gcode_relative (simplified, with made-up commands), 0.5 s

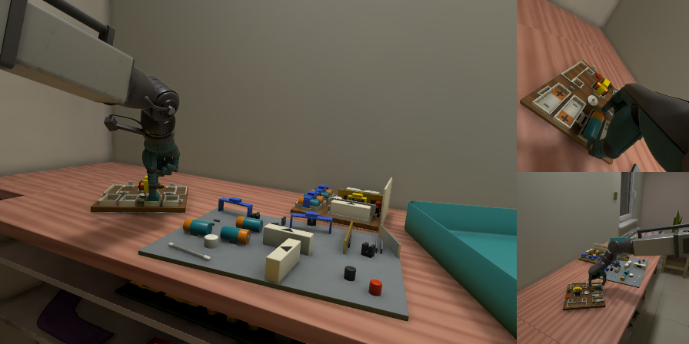R 724 -175 55, -1 0 -100, 96 27 -1, 32, tips 14 11 122, 15 82 123, 7 34 78, -8 29 70, -18 31 62. Base. Camera -6 -466 244, 98 7 -18, 8 -99 6

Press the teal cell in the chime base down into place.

G91 G1 X-25.0 Y-6.0 Z6.9 A0.0 B0.0 C0.0 S32.2
M100 (middle) -0.2 1.3 5.5
M100 (ring) 0.2 1.5 4.6
M100 (little) -0.5 0.5 5.2
